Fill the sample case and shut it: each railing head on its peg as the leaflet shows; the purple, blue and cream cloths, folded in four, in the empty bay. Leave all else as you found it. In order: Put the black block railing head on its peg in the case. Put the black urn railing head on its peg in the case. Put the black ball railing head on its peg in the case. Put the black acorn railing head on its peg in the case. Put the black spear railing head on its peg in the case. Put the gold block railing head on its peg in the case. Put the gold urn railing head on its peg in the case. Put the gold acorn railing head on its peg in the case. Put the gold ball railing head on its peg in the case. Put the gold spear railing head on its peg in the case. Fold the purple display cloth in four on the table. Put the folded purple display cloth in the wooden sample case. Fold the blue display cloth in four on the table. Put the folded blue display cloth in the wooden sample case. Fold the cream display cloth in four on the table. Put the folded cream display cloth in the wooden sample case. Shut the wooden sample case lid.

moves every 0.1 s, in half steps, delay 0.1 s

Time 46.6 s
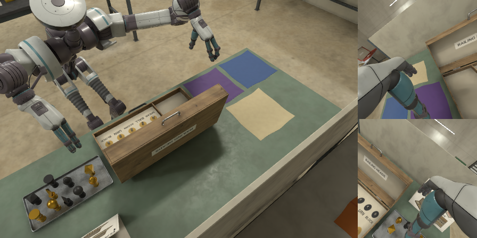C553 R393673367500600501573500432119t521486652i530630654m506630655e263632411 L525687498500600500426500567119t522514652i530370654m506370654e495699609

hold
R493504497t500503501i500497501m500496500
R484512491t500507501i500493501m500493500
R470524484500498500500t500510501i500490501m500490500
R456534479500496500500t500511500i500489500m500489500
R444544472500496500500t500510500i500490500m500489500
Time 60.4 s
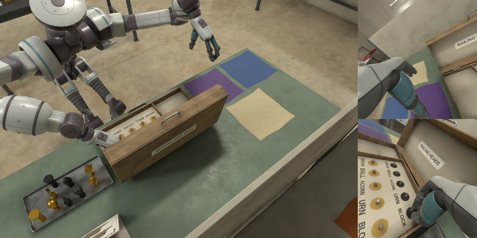C553 R417746390501600501598499480028t521532653i530580654m506582655e287644396 L525686498500600500426500567119t522514652i530370654m506370654e495699609

R498506500
R499510502
R498512500
R500518500
R500522498
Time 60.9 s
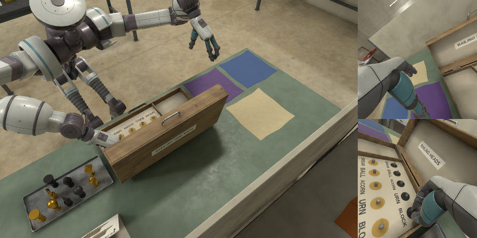C553 R417746390502600501598498480028t521532653i530580654m506582654e287644396 L525686499500600500426500567119t522514652i530370654m506370654e495699609

R500526498
R500532498
R500536498
R500532498
R498526499
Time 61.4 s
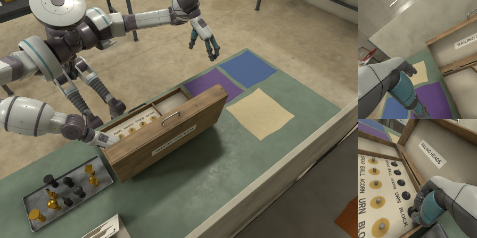C553 R417749390502600501598499480028t521532653i530580654m506581654e288644396 L525686499500600500426500567119t522514652i530370654m506370654e495699609

hold
R502504500i499485496m500494498
hold
hold
Rt502521493i500485495
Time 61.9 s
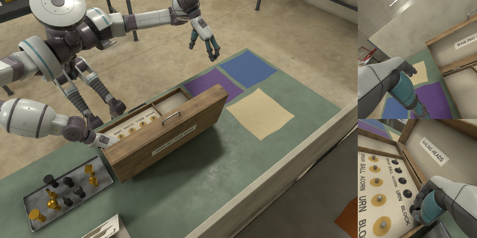C553 R417752390501600501598499480017t521538652i530575654m506577653e289645395 L525686499500600500426500567119t522514652i530370654m506370654e495699609

hold
hold
R500498500
R500496500
R500494500
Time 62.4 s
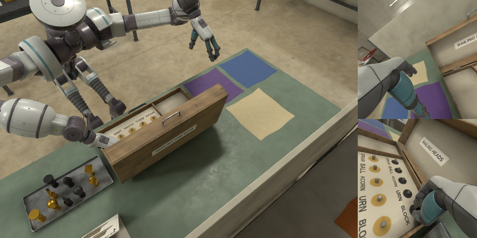C553 R417752390501600501598499480017t521539652i530575654m506577653e289645395 L525686498500600500426500567119t522514652i530370654m506370654e495699609

R500494500
R500494500
hold
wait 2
R500500500
R500504500
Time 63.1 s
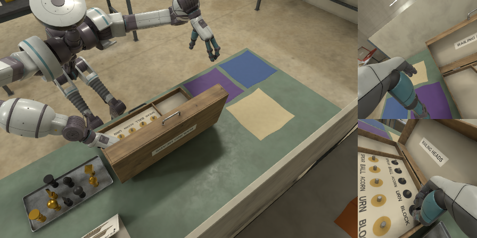C553 R417751390501600501598499480017t521539652i530575654m506577653e289645396 L525687498500600500426500567119t522514652i530370654m506370654e495699609

R500506500
R500504500
R500502500
hold
hold
R500504500t501510498i499492498m500497499
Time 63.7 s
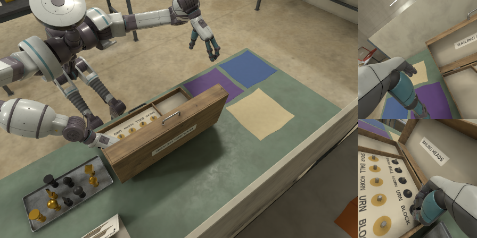C553 R417752390501600501598499480016t521539652i531575654m506577653e289645395 L525686499500600500426500567119t522514652i530370654m506370654e495699609

Rt500499500i500500501m500499500
Ri500501500m500501500
Rt500499500i500502500
Rt500499500m500502500
Ri500502500m500502500
Rt500495500i500505500m500505500
Rt500491500i500511500m500509500
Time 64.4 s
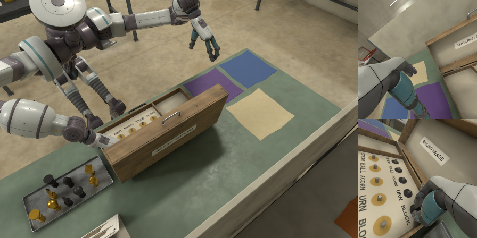C553 R417753390501600501598499480021t521536652i530577654m506580653e290645395 L525687498500600500426500567119t522514652i530370654m506370654e495699609

Rt500487501i500514500m500512501
Rt500488501i500513500m500512501
hold
Ri499504500
Rt501499500
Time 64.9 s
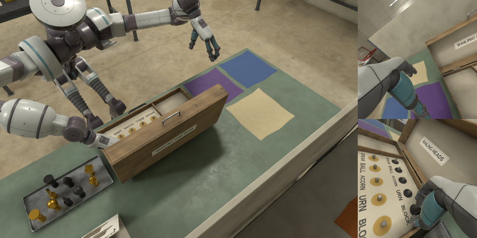C553 R417753390501600501598499480053t521521653i530594654m506595654e289645395 L525687498500600500426500567119t522514652i530370654m506370654e495699609

hold
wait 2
R502486500
R502470500
R500450500
R498434500
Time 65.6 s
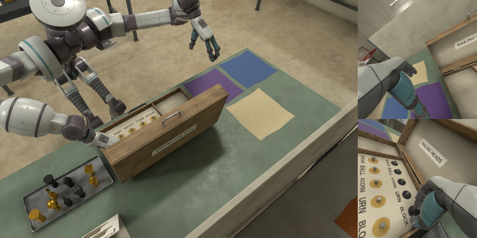C553 R417749390501600501598499480053t521521653i529594654m506595654e289644396 L525687498500600500426500567119t522514652i530370654m506370654e495699609

R496418499
R490412494500502500500
R465428481500506500500
R436454472500510500500
R418478464500512502500
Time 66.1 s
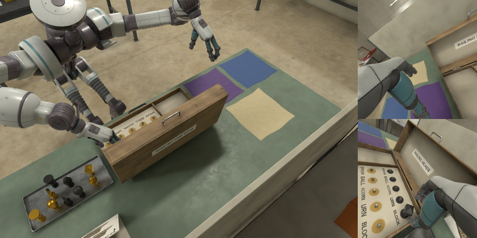C553 R412729388502600501597499477053t521521653i529594654m506595654e278642400 L526687499500600500426500567119t522514652i530370654m506370654e495699609

R410492459500512502500
R410500457500512502500
R410502459499514502500
R410502459499514502500
R408500458499514502500
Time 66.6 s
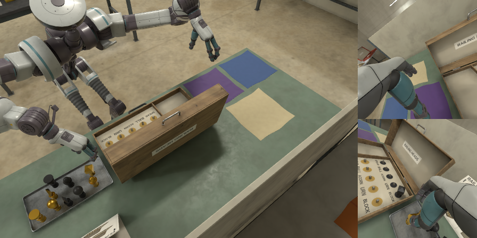C553 R388727377502600501594499466053t521521653i529594654m506595654e253655403 L525687498500600500426500568119t522514652i530370654m506370654e495699609

R408500458499514502500
R410502457499512502500
R422502463499512502500
R433502468499510502500
R436502470499510504500e487648507
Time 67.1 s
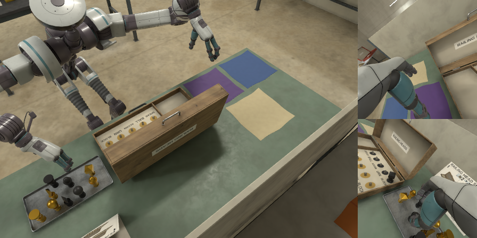C553 R365727367502600500590498455053t521521653i529594654m506595654e233687408 L525686498500600500426500568119t522514652i530370654m506370654e495699609

R424506464499512504500e495638515
R422514463499512504500e499620521
R442532472500508502500e497592523
R468546485500506502500e496558519
R486542493499504504500e497532513
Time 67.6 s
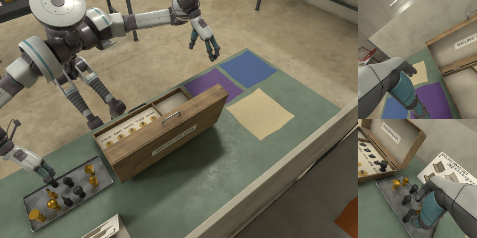C553 R348732359502600501586499448053t521521653i529595654m506595654e232724412 L525686499500600500426500567119t522514652i530370654m506370654e495699609

R498530499
R500514500
hold
hold
hold
R500506500
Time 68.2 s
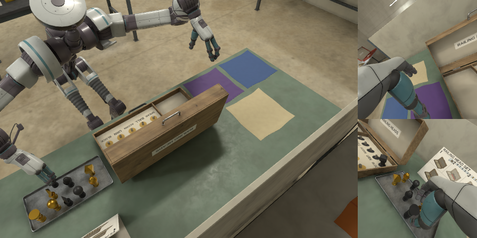C553 R347737358500600500585500447053t521521653i529595654m506595654e231729414 L525686498500600500426500567119t522514652i530370654m506370654e495699609

R500512498
R500518498
R500524498
R500526500
R500524500
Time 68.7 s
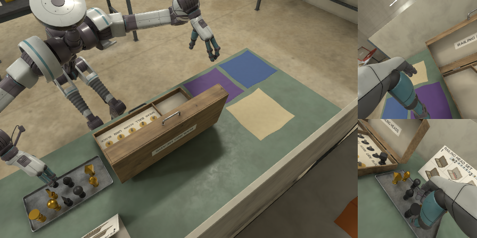C553 R347741358500600500585500447053t521521653i529595654m506595654e231731415 L525687498500600500426500567119t522514652i530370654m506370654e495699609

R500518500
R500514500
hold
hold
hold
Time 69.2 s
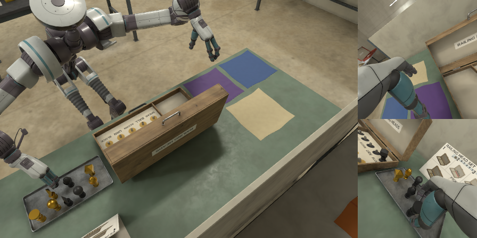C553 R347745358500600500585500447053t521521653i529595654m506595654e231734416 L525687498500600500426500567119t522514652i530370654m506370654e495699609

Rt500504500i500498500m500497500
Rt500505500i500496500m500495500
hold
Rt500504500i500496500m500495500
Rt500503500i500497500m500495500
Rt500503500i500497500m500495500
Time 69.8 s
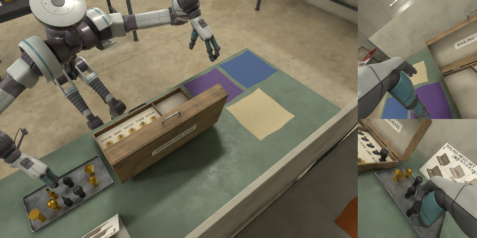C553 R347745358500600500585500447042t522526653i529590654m506589654e231734416 L525687498500600500426500567119t522514652i530370654m506370654e495699609

Rt500503500i500497500m500495500
Rt500503500i500497500m500495500
Rt500503500i500497500m500495500
Rt500504500i500497500m500501500
Rt499499500i500497501
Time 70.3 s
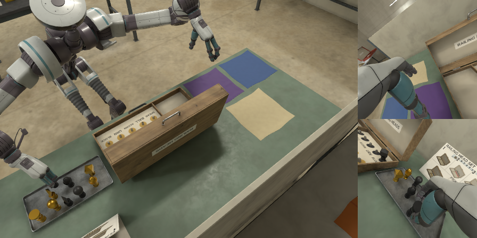C553 R347745358500600500585500447034t522530653i529585654m506583655e231734416 L525687498500600500426500567119t522514652i530370654m506370654e495699609

Ri500497501
Rt500503500i501500500m500496500
Rt501509499i500497499m500495499
hold
Rt500508498i500496498
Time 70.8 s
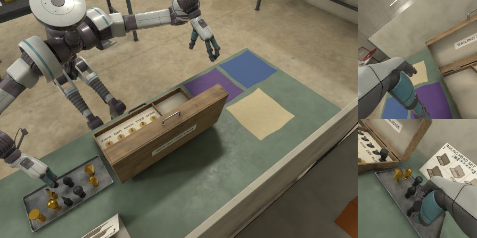C553 R347745358500600500585500447030t522532653i530584655m506583655e231734416 L525687498500600500426500567119t522514652i530370654m506370654e495699609

Rm500496498
Rt500509498i500494499m500494499
hold
hold
hold
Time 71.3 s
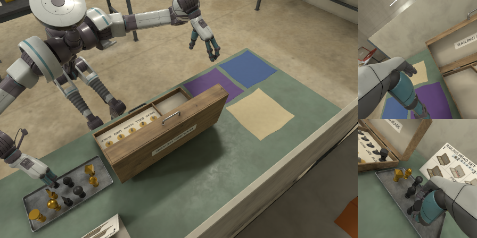C553 R347745358500600500585500447027t522534653i530582654m506581655e231734416 L525687498500600500426500567119t522514652i530370654m506370654e495699609

hold
hold
R500496500
hold
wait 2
R500484502
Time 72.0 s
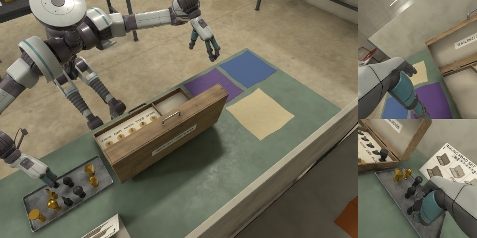C553 R347745358500600500585500447027t522534653i530581654m506581655e231734416 L525687498500600500426500567119t522514652i530370654m506370654e495699609

R500468502
R500448500
R500434500t500510498i500495499
R500416500t500511498m500495498
R503408503t500512497i500493498
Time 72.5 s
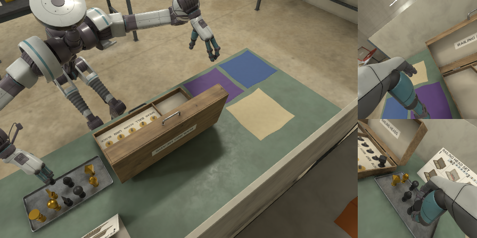C553 R347733358500600500585500447026t522534653i530581654m506581655e231728414 L525687498500600500426500567119t522514652i530370654m506370654e495699609

R517408510500498500500t500512497m500494498
R535420519t500513497i500492498m501493498
R558448530500496500500i499494499
R576478538500494498500
R586496544500494498500
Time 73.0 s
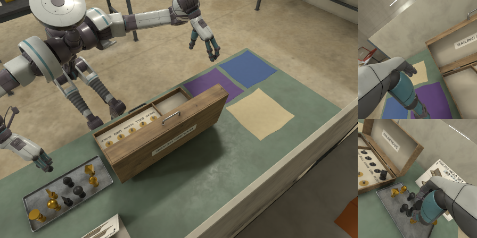C553 R357714363499600500586500449021t521538652i530578654m506579655e232700408 L525686498500600500426500567119t522514652i530370654m506370654e495699609

R589502545501494498500e534356496
R589504545501494498500e550376493
R588506543501494498500m500493497
R588504543500494498500
R589504545500494498500
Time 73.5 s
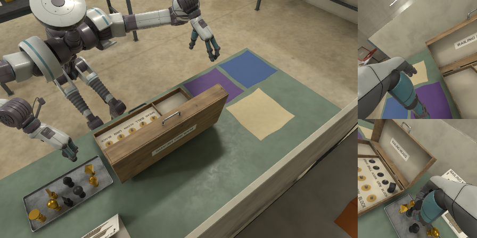C553 R380714374499600500589501454021t521538652i529578654m506579655e242662407 L525687498500600500426500567119t522514652i530370654m506370654e495699609

R589502547501494498500
R589502545501494498500
R588502543500494498500
R588502543500494498500
R589502545500494498500
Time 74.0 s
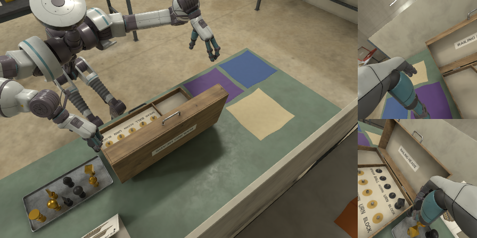C553 R404715386499600500591501458021t521538652i529578654m506579654e265640405 L525687498500600500426500567119t522514652i530370654m506370654e495699609

R589504545501494498500
R586506544501494498500
R584512542500494498500
R569534533500494498500e574504483
R549560526e554534469
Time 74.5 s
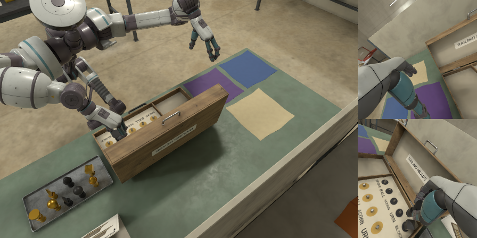C553 R427717398499600500593501463021t521538652i529578654m506579654e291629405 L525687498500600500426500567119t522514652i530370654m506370654e495699609

R523572511
R505566503
R498548500
R499530502500498498500
R500514500
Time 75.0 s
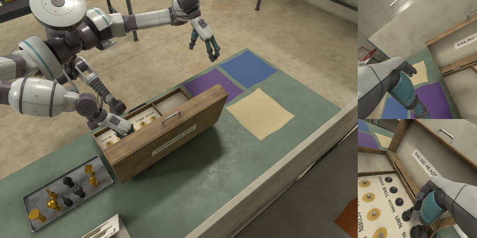C553 R432733400500600500593500464021t521538652i529578654m506579654e301635400 L525687498500600500426500568119t522514652i530370654m506370654e495699609

hold
hold
R498498500
hold
R499500502498500499500e497508497
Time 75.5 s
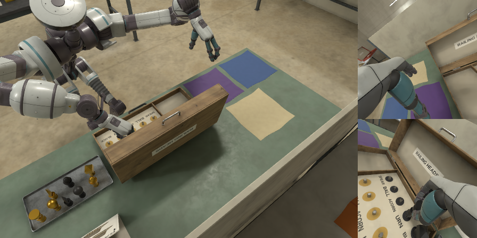C553 R431735400500600500594500465021t521538652i529578654m506579654e301636399 L525687498500600500426500567119t522514652i530370654m506370654e495699609

R499504504493500497500e496514493
R497510505487500497500e496518491
R497512505485500497500e498516490
R497516505489500498500
R499514504493500497500
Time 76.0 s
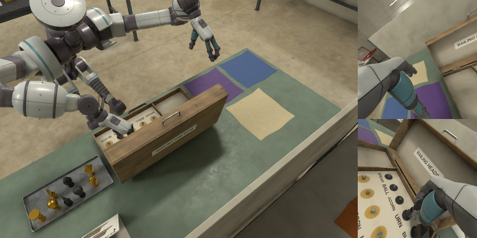C553 R431737401502600491594495465021t521538652i529578654m506579654e300639397 L525686498500600500426500567119t522514652i530370654m506370654e495699609

R499514502
R498514500
R500516500
R500514500
R500510500
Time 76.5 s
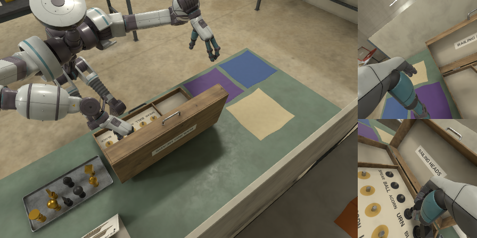C553 R431742401503599489593494465020t521538652i529578654m506579654e301641396 L525687498500600500426500567119t522514652i530370654m506370654e495699609

R500506502
hold
Ri500496499m500493497
hold
hold
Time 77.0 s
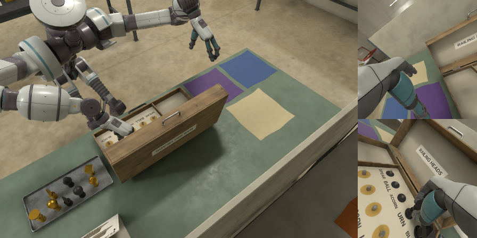C553 R431743401503599489593493465020t521538652i529578654m505579654e302642395 L525687498500600500426500567119t522514652i530370654m506370654e495699609

R500502500t500505499i500498500m501496499
Rt500499500i499500500m501500500
Ri500501500m500501500
Rt500499500m500501500
Ri500501500m500501500
Rt500499500i500502500m500501500
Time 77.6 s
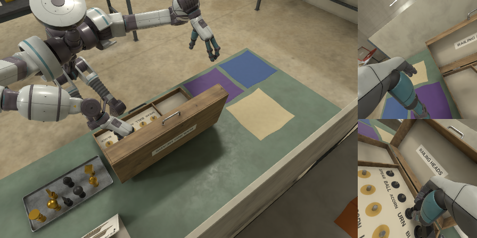C553 R431743401503599489593494465024t521536652i529579654m506581654e302642395 L525687499500600500426500567119t522514652i530370654m506370654e495699609

Rt500495500i500505500m500506500
Rt500489500i500509500m500510500
Rt500487501i500512501m500512500
Rt500490501i500511501m500510500
hold
hold
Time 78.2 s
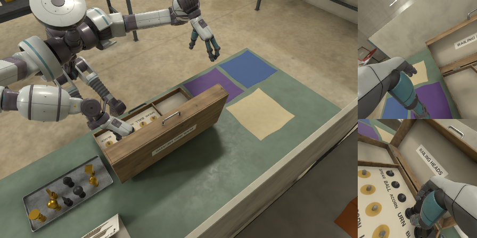C553 R431743401503599489593494465051t521523653i529593655m506594654e302642395 L525687498500600500426500567119t522514652i530370654m506370654e495699609

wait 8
R498502500
hold
R500502500
hold
hold
R500486500
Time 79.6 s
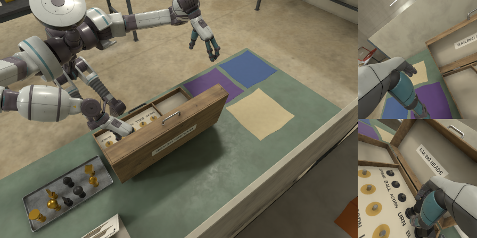C553 R431744401503599489593494465053t521521653i529595655m506596654e302643395 L525687498500600500426500567119t522514652i530370654m506370654e495699609

R500470498
R500450500
R497438497
R480440478502504501500
R461452454502508501500t500499500
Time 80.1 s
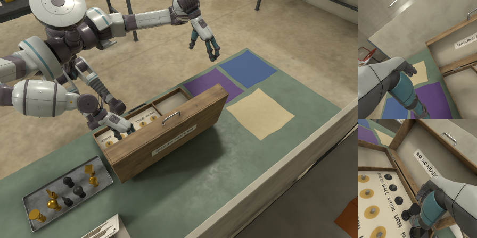C553 R431734401503599489593493465053t521521653i529595655m506596654e299638398 L525687498500600500426500567119t522514652i530370654m506370654e495699609

R446474437504510499500
R438492428504510499500
R435500425504512501500e429538496
R437500424504512501500
R437500424504512501500
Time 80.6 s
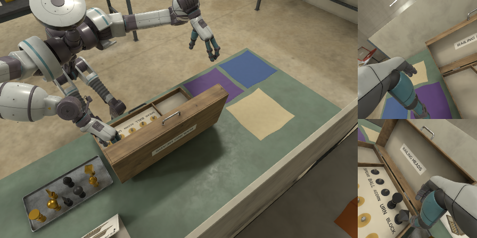C553 R417728385502600492590495457054t521521653i529595655m506596654e281642399 L525686498500600500426500568119t522514652i530370654m506370654e495699609

R436498427502512501500
R436498427502512501500
R435504414507514503500
R436506420507512503500
R437500424504512501500
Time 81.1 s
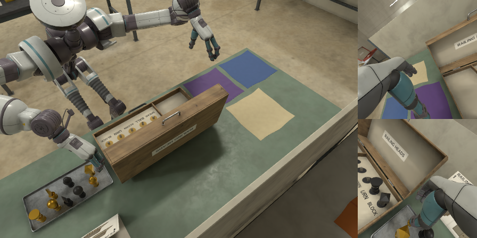C553 R399728365501600496585497448054t521521653i529595655m506595654e265652399 L525686499500600500426500568119t522514652i530370654m506370654e495699609

R436498429502512501500
R440506434502512501500
R458528452502508501500
R479544472500504502500
R491544488
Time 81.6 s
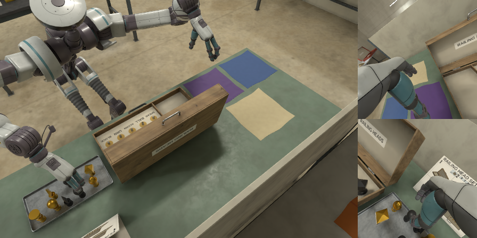C553 R384730347501600500580500440054t521521653i529595655m506596654e255661400 L525686499500600500426500567119t522514652i530370654m506370654e495699609

R498532499500502500500
R500516502
hold
hold
hold
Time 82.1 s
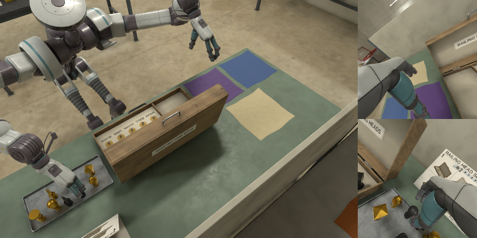C553 R383737346500600500579500439054t521521653i529595655m506596654e255663399 L525686499500600500426500567119t522514652i530370654m506370654e495699609

R502506500
R501514498
R499524496
R499530496
R500534498
R500532500
